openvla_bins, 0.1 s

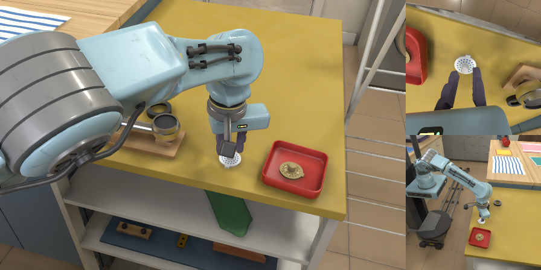R 39 25 688, -3 75 67, -98 11 -16, 27. Base. Camera 515, 2 -74 -67

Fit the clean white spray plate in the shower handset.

130 130 131 128 128 128 97 128 128 128
